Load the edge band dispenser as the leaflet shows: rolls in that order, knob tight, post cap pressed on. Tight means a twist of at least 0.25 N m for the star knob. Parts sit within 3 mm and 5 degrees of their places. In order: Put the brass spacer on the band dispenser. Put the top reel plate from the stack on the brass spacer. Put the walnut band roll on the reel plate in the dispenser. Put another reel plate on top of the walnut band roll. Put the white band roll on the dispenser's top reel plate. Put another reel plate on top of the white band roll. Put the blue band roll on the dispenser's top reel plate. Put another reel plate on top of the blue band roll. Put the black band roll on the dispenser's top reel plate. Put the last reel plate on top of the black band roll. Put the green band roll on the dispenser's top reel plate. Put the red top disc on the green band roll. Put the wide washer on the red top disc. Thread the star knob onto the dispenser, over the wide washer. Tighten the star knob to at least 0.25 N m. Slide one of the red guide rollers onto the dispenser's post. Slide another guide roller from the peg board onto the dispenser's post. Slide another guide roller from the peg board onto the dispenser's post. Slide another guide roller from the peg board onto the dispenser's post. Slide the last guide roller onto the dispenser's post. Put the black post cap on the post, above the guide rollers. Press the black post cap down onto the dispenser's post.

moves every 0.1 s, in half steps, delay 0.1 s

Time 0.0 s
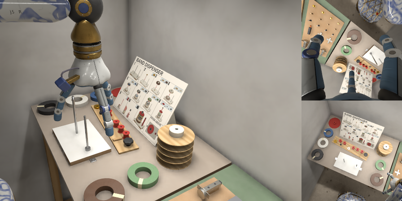C528 R468582384501600500439500579142t500418647i571541647m429541647e388528366

hold
R500494500
R500480500e500482500
R500464500e500464500
R500458500e500456500
R500462500e500458500
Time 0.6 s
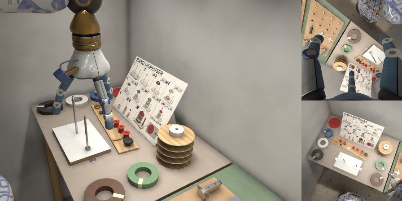C528 R468577384501600500439500579142t500418647i571541647m429541647e388525366

R500474500e500468500
hold
hold
hold
hold
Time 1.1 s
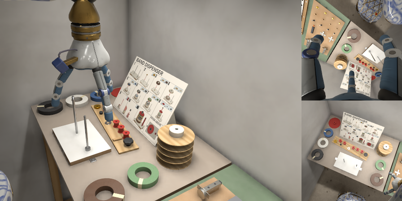C528 R468572384500600500439500579142t500418647i571541647m429541647e388518366

R500498500
B503502499
B509505498
B517509496
B524513495
B530516494
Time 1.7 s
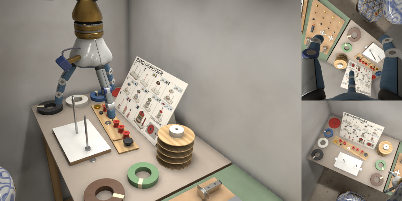C528 R470572387501600500439500579142t500418647i571541647m429541647e390518370

B535519492
B539521491
B543523490
B544524490
B543524490
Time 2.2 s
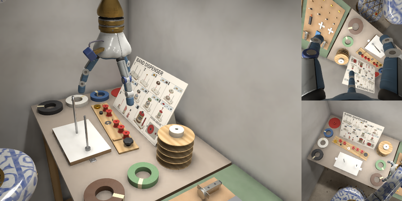C528 R480572404501600500441500581142t500418647i571541647m429541647e400518389

B542523491
B539521492
B535518492
B529516493
B523513495
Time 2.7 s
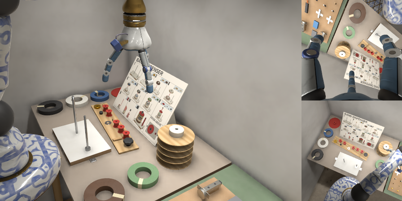C528 R492572422500600500444500583142t500418647i571541647m429541647e411518410

B516508497
B508504498
hold
hold
hold
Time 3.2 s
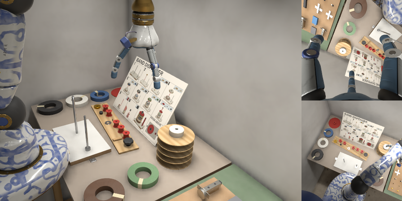C528 R496572428500600500445500584142t500418647i571541647m429541647e415519417

hold
hold
R493508513t500501500i499500500m501500500
R487518526t500507500i494497500m506497500
R476530544t500512500i490494500m510494500
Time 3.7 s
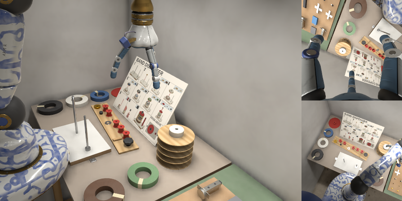C528 R496573429501600500445500584142t500418647i571541647m429541647e415518417

R468540560t500511500i490494500m510494500
R460550576t500509499i491495499m509495499
R453558585t500506500i491495500m509495500
R450562590t500505500i491494500m509494500
R452562591t500505500i490494500m510494500
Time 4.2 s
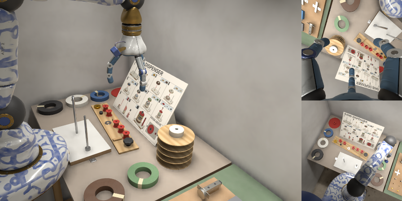C528 R486585446501600500445501584116t500433647i556533647m444533647e409517418

R452562591500502500500t500507500i490494500m510494500
R451562593t500508500i490494500m510494500
R452562591t500508500i490494500m510494500
R452562591t500508500i490494500m510494500
R452562591t500508500i490494500m510494500
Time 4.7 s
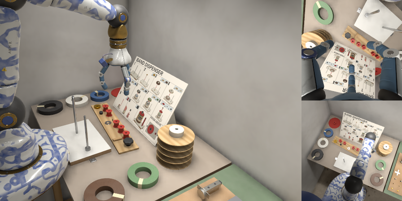C528 R472602471501600499446501584087t500443647i542524647m458524647e410518423

R452560591t500509500i491495500m509495500
R454562591t500510500i495498500m505498500
R454562591t500512500i496498500m504498500
R454562591t500508500i499499500m501499500
R451562593t500506499i489493497m511493497
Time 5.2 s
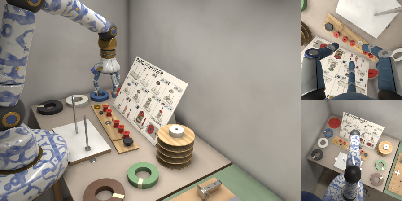C528 R459619496500600499446501584062t500457647i532518647m468518647e416522436

R453562593502502500500t500502500i499500500m501500500
R453562593t500505499i495497499m505497499
R453562593t500502500i504503501m496503501
R453562593
R453562593
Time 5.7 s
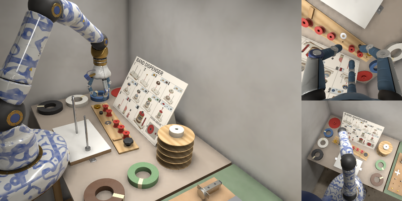C528 R444638523499600499447501585050t500465646i527516646m473516646e421535459

R454562589502500499500
R461554581
R468546570i501500500m499500500
R476534552
R485522535e487528528
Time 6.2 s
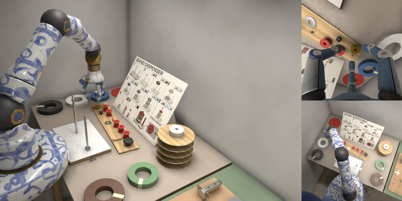C528 R433652543500600499447501585054t500465646i530517647m470517647e419548474

R494510517
hold
hold
R502498500
R502502500
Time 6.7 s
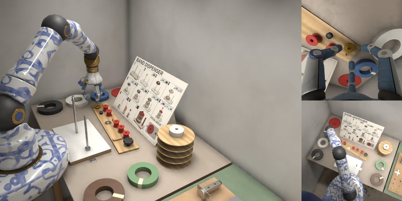C528 R431655547500600500447500585054t500465646i530517647m470517647e417552478

R498514501
R496526501
R494538500
R496544501t500502500i498499500m502499500
R498536501t500508500i493496500m507496500
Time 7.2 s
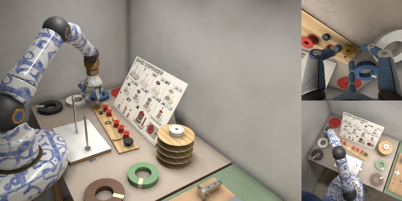C528 R430660548500600500447500585054t500465646i530517647m470517647e418554480

R500524500t500511500i490494500m510494500
R500512498t500511500i490494500m510494500
Rt500501500i498499499m502499499
Rt500503499i496498498m506496498
Rt500505497i493496496m510493495
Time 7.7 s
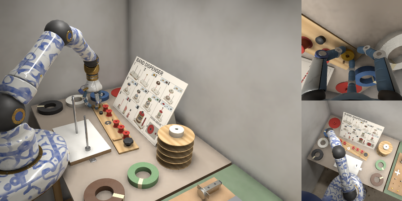C528 R430666548500600500447500585036t500474647i521512647m476514647e418557481

Rt500507497i491495496m511493496
Rt500508497m510492496
Rm508492497
Rm507491497
Rm506491497
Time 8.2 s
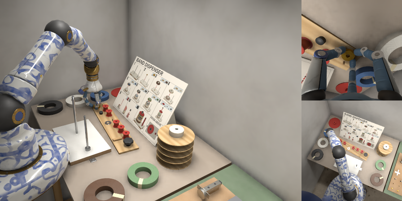C528 R430666548500600500447500585027t500474646i513507642m480514645e418557481

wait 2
R498484500
R499464498m505490497
R497442487500504500500
R495430470500506500500
R492426444500510500500
